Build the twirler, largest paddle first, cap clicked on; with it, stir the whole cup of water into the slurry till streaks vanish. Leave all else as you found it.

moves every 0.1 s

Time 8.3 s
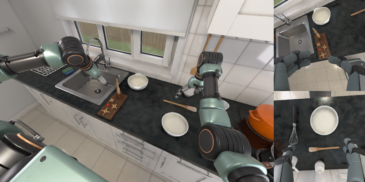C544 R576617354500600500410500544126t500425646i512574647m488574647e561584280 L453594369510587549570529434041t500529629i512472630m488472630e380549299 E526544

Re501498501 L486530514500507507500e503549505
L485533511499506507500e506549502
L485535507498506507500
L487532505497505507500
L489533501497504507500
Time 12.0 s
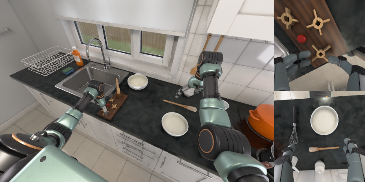C544 R576617354500600500410500544126t500425646i512574647m488574647e561584280 L442670375500600500549500413041t500529629i512472630m488472630e417616299 E526544

L502512500t500496500i500504500m500504500
L501511500t500492500i500508500m500508500
L501506499t500498500i500501500m500501500
L500502498t500499500i500502500m500502500
Lt500499500i500505500m500505500
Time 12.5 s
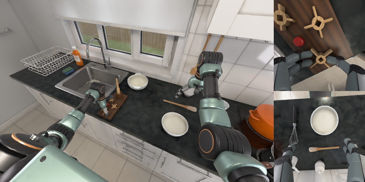C544 R576617354500600500410500544126t500425646i512574647m488574647e561584280 L442675376500600500549500413032t500525629i512476630m488476630e419617299 E526544

L500500498500500501500t500498500i500504500m500504500
Lt500497500i500504500m500504500
Lt500501500i500500501m500500501
Lt500499500i500501500m500501500
Lt500497499i500503499m500503499
Lt500495498i500504499
L500498499m500503499
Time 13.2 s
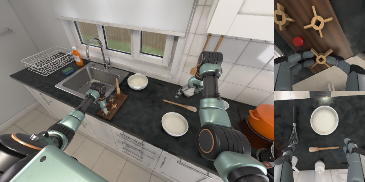C544 R575617354500600500410500544126t500425646i512574647m488574647e561584280 L442675376499600500548500413026t500523629i512480630m488480630e419617299 E526544

L500490499t500494498i500505498m500505498
L501480500502500500500
L503469502504501500500i500505498
L506460505506501500500
L508450510510501500500
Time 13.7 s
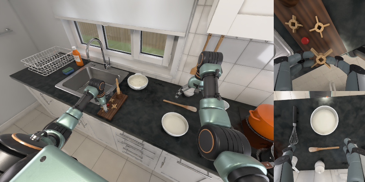C544 R576617354500600500410500544126t500425646i512574647m488574647e561584280 L443664377499600505548504412025t500522629i512480630m488480630e416615300 E526544

L511444513513501500500
L511441514514501500500
L512440516513502500500
L515442521510503500500
L517448527505503500500
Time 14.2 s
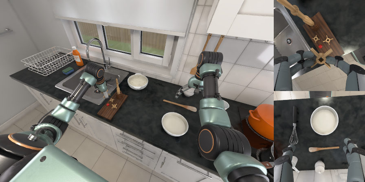C544 R576617354500600500410500544126t500425646i512574647m488574647e561584280 L449635386500596527545524414025t500522629i512480630m488480630e415609306 E526544

L520462534498504501500
L522476538492505501500
L522485537489506501500
L517492528490505501500
L513496522491504501500
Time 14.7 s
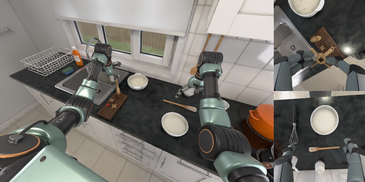C544 R575617354500600500410500544126t500425646i512574647m488574647e560584279 L459623404501599514538513408025t500522629i512480630m488480630e440598324 E526544

L511498520491503501500
L511499518492503501500
L510502515493503501500
L508504510495503501500
L504502504
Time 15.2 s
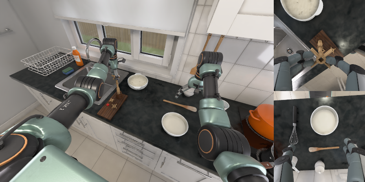C544 R575617354500600500410500544126t500425646i512574647m488574647e560584279 L464624413500600500532500405025t500522629i512480630m488480630e453577334 E526544

hold
L499499497
hold
hold
hold
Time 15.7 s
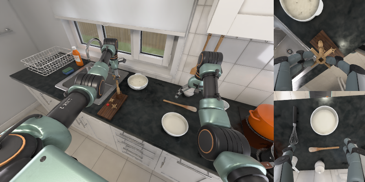C544 R575617354500600500410500544126t500425646i512574647m488574647e560584280 L464624414500600500532500405025t500522629i512480630m488480630e454576335 E526544

L502498496
hold
hold
hold
L499501497
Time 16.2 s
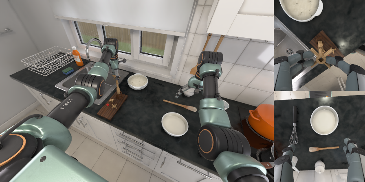C544 R575617354500600500410500544126t500425646i512574647m488574647e560584279 L465624414500600500532500405025t500522629i512480630m488480630e454576334 E526544

L499503497
L499504496
L499504496500501500500
L499505496
L500505497
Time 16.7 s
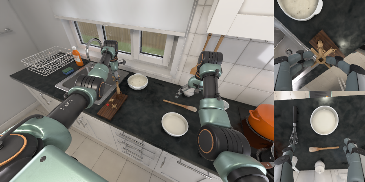C544 R575617354500600500410500544126t500425646i512574647m488574647e560584279 L464627413500600500531500405025t500522629i512480630m488480630e453578334 E526544

L500506497
L501506497t500496499i500506498
L501509497
L501511497
L500514497
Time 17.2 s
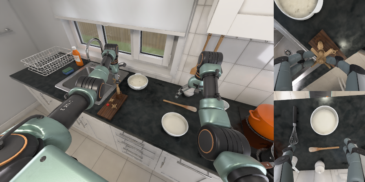C544 R575617354500600500410500544126t500425646i512574647m488574647e560584279 L464632413500600500531500405025t500522629i512481631m488480630e454579334 E526544

L500514497
L500511497
L500507497
L500503497
hold
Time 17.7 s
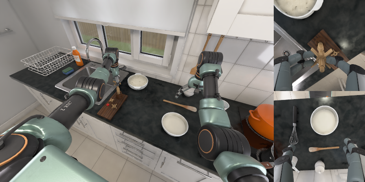C544 R575617354500600500410500544126t500425646i512574647m488574647e560584279 L464637413500600500531500405025t500522629i512481631m488481630e454579334 E526544

L500499496
hold
hold
Lt500497499i500504498m500504499
Lt500499500i500502500m500501500
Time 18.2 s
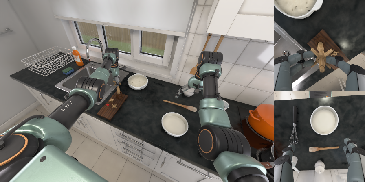C544 R575617354500600500410500544126t500425646i512574647m488574647e560584280 L464637413500600500531500405025t500523629i512481630m488481630e454580334 E526544

Lt500501500i500499500m500499500
Lt500502500i500498500m500498500
Lt500503500i500496500m500496500
Lt500504500i500495500m500495500
Lt500507501i500491500m500492500
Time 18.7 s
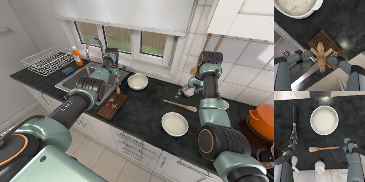C544 R575617354500600500410500544126t500425646i512574647m488574647e560584279 L464638413500600500531500405034t500527629i512476631m488476630e454580333 E526544

Lt500505500i500493500
hold
hold
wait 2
L501496497
L501491497
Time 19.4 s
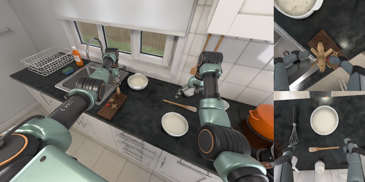C544 R575617354500600500410500544126t500425646i512574647m488574647e560584279 L464637413500600500531500405043t500531629i512470631m488471631e454580333 E526544

L500485496t500498500i500501500
L500476495501501501500t500499500m500501500
L499470494502504501500
L499475490504509501500i500501500
L498487485506515502500
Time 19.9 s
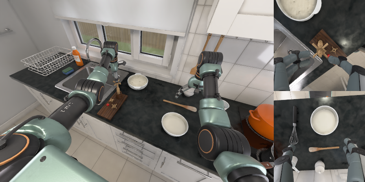C544 R575617354500600500410500544126t500425646i512574647m488574647e560584279 L463627412499600503525503403042t500530629i512471631m488471631e452584332 E526544

L497497480508521504500
L496500477510525504500
L495502474511528505500
L495502473512530505500
L495505473511532505500
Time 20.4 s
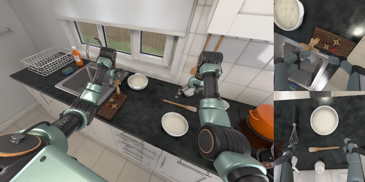C544 R575617354500600500410500544126t500425646i512574647m488574647e560584279 L461627401497597523480521404041t500530629i512471631m488471631e440604320 E526544

L495510473509534505500
L496519476504536505500
L496529480499536505500
L498539486494535505500
L498545489491533506500
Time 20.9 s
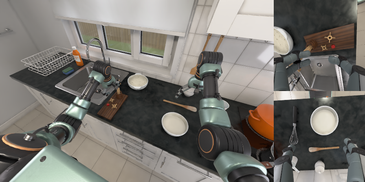C544 R575617354500600500410500544126t500425646i512574647m488574647e561584280 L459637392505596528431524432041t500530629i512471631m488471631e426613308 E526544

L500549490488533507500
L500549491488533507500
L500544492489530506500
L499539492490526506500
L500527493493519505500
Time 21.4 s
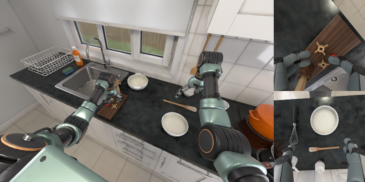C544 R575617354500600500410500544126t500425646i512574647m488574647e560584280 L458663387503600504402503481041t500530629i512471631m488471631e434615308 E526544

L501518495495513503500
L500508497498507502500
hold
hold
hold
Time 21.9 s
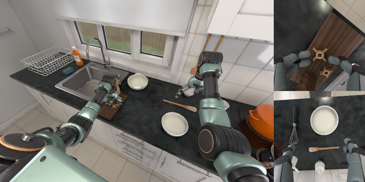C544 R575617354500600500410500544126t500425646i512574647m488574647e560584280 L458669386500600500400500493041t500530629i512471631m488471631e437615309 E526544

hold
hold
hold
L500498500
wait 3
L501502499
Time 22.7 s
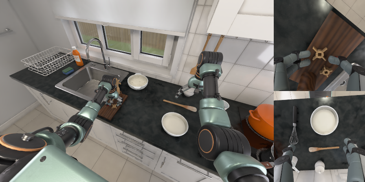C544 R575617354500600500410500544126t500425646i512574647m488574647e560584280 L458669386500600500400500493041t500530629i512471631m488471631e437615309 E526544

L502506499
L502511499
L502513499t500496500i500504500m500504500
L502510499t500491500i500508500m500508500
L501506498t500498499i500502499m500502499
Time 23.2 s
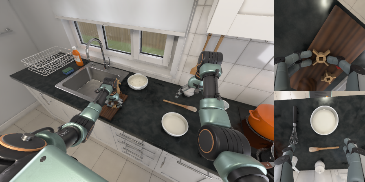C544 R575617354500600500410500544126t500425646i512574647m488574647e560584280 L459674386500600500400500493031t500525629i512476631m488476631e439615309 E526544

L500502498t500499500i500503500m500502500
Lt500499500i500505500m500505500
Li500504501m500504501
Lt500496500i500505500m500505500
Lt500496500m500503500
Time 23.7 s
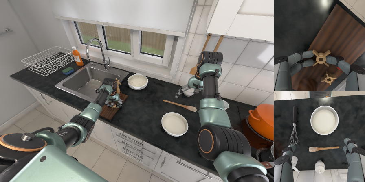C544 R575617354500600500410500544126t500425646i512574647m488574647e560584280 L459675387500600500400500493026t500523630i512480631m488480631e439615309 E526544

Lt500499499i500501499m500501499
Lt500498498i500503499m500503499
Lt500496497i500504498m500504498
L500498499t500496498
L500492499t500495499i500505499m500505499
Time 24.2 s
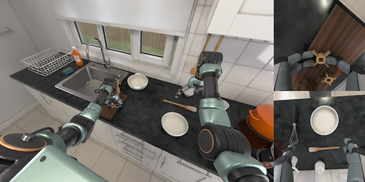C544 R575617354500600500410500544126t500425646i512574647m488574647e560584280 L459675386500600500400500493025t500522628i512480630m488480630e439615309 E526544

L500483499501500500500
L500471500504502500500i500506498m500505498
L501461502506504500500
L502453504509506501500
L502448505511508501500
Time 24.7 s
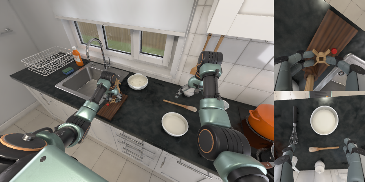C544 R575617354500600500410500544126t500425646i512574647m488574647e560584280 L459657388499599510400499500024t500522629i512481631m488481630e435615308 E526544

L502444506513510501500
L502442508513511501500
L503441512511512501500
L504445517507513501500
L506456526498514502500
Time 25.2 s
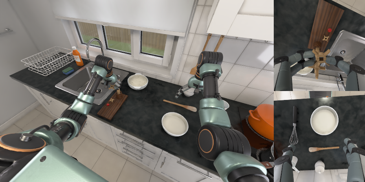C544 R576617354500600500410500544126t500425646i512574647m488574647e561584280 L461629396502596527402496520024t500522629i512481631m488481630e431610313 E526544

L508469532491515503500
L510481531488513503500
L508491524488510503500
L506496519489508502500
L504499515491506502500
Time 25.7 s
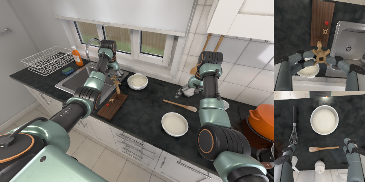C544 R575617354500600500410500544126t500425646i512574647m488574647e560584279 L464623409501600506408499540024t500522629i512481631m488481630e448590329 E526544

L504502511493505502500
L503503506495503502500
L502501501
L501499498500500500500
hold
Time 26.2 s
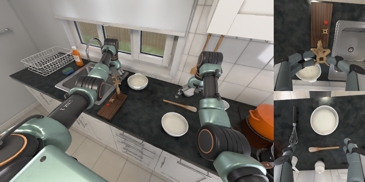C544 R575617354500600500410500544126t500425646i512574647m488574647e560584279 L465624412500600500410500543024t500522629i512481631m488481630e454578334 E526544

hold
L500500497500501500500
L501502497500503500500
L502504498500504499500
L502505498499504499500
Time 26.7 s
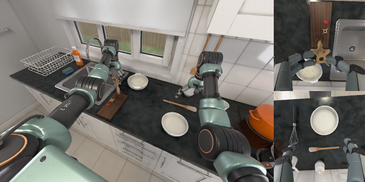C544 R575617354500600500410500544126t500425646i512574647m488574647e560584279 L465625412501600499412501547024t500522629i512481631m488481630e454579334 E526544

L501504497
L501504497500501500500
L501506497
L500506497
L500509497
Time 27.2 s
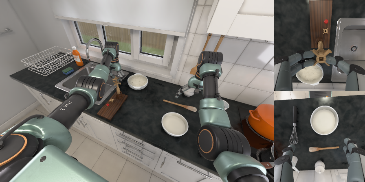C544 R575617354500600500410500544126t500425646i512574647m488574647e560584279 L465629412501600499412501548024t500522629i512481631m488481630e454579334 E526544

L500511497
L501512497
L501509497
L500505497
hold
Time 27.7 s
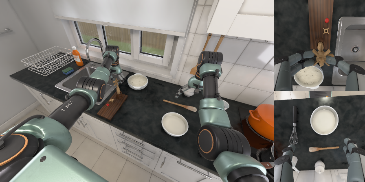C544 R575617354500600500410500544126t500425646i512574647m488574647e560584279 L465634412501600499412501548024t500522629i512481631m488481630e454580333 E526544

hold
hold
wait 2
L501498495
hold
hold
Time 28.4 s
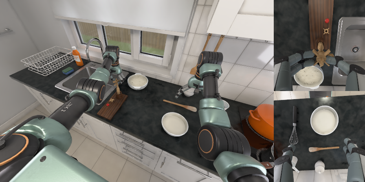C544 R575617354500600500410500544126t500425646i512574647m488574647e560584279 L466634412501600499412501548024t500522629i512481631m488481630e454581333 E526544

hold
Lt500497499i500504498m500503499
Lt500499500i500501500m500501500
L500498497t500501500i500499500m500499500
Lt500502500i500497500m500497500
Lt500504500i500496500m500496500
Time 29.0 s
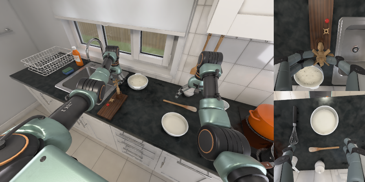C544 R575617354500600500410500544126t500425646i512574647m488574647e560584279 L466634412501600499412501548028t500524629i512479631m488479631e454581333 E526544

Lt500505500i500494500m500495500
Lt500507501i500492500m500492500
Lt500505500
hold
hold
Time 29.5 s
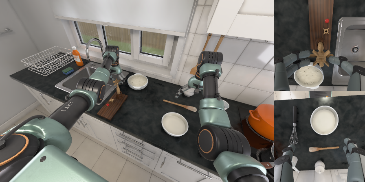C544 R575617354500600500410500544126t500425646i512574647m488574647e560584279 L465634412501600499412501548043t500531629i512471631m488471631e454581333 E526544

hold
hold
L500496497t500498500
L500490497t500496499i500502499m500502499
L499483497501501500500t500497500i500503500m500503500
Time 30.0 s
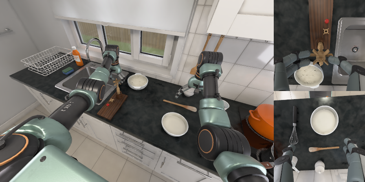C544 R575617354500600500410500544126t500425646i512574647m488574647e560584279 L465632412501600499412501548040t500529629i512471630m488471630e454581333 E526544

L496478494504504501500t500498500i500502500m500502500
L491480489506507502500t500496499i500503499m500503499
L485488485509511502500t500501500i500501500m500500501
L482496483512514502500t500499500i500502500m500502500
L479504481513517503500t500501501i500500501m500500501
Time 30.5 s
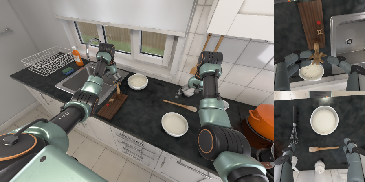C544 R575617354500600500410500544126t500425646i512574647m488574647e560584279 L459626407499599514422490562036t500527629i512474630m488474631e444595327 E526544

L476512478514522504500
L474522477512526504500i500499500
L479535481505527504500
L487546488497526503500
L495557494489524503500
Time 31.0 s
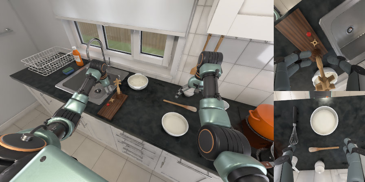C544 R576617354500600500410500544126t500425646i512574647m488574647e561584280 L449643399502597523457480588037t500527629i512473631m488473631e425608313 E526544

L500560498485521504500
L502556500485518504500
L501544499488514503500
L500530498492510502500
L500518497496507502500
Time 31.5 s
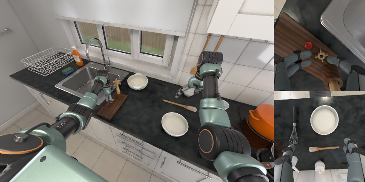C544 R575617354500600500410500544126t500425646i512574647m488574647e560584279 L449668399500600501483499599037t500527629i512473631m488473631e437606318 E526544

L500506497499503501500
hold
hold
hold
hold
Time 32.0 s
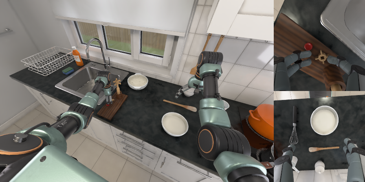C544 R575617354500600500410500544126t500425646i512574647m488574647e560584280 L449669399500600500484500599037t500527629i512473631m488473631e439605319 E526544

hold
L500498499
hold
L500498499
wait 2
L503499500
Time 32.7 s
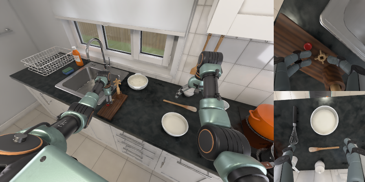C544 R575617354500600500410500544126t500425646i512574647m488574647e560584280 L449669399500600500484500599037t500527629i512473631m488473631e439605319 E526544

L507501502
L510504504
L509506505
L507507503
L503509500t500496500i500504500m500505500
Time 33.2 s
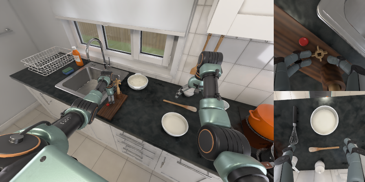C544 R575617354500600500410500544126t500425646i512574647m488574647e560584279 L452672402500600500484500599037t500527629i512473631m488473631e444601322 E526544

L500508498t500489500i500512500m500512500
L500506497t500498499i500502499m500502499
Lt500501500i500502500m500503500
Lt500500501i500505500m500505500
Lt500498501i500504501m500504501
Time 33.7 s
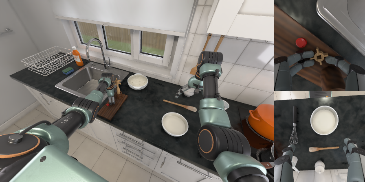C544 R575617354500600500410500544126t500425646i512574647m488574647e560584280 L452675402500600500484500599025t500523630i512480630m488481631e445601323 E526544

Lt500496500i500505500m500504500
Lt500495500
hold
Lt500500499
Lt500498498i500503499m500502499
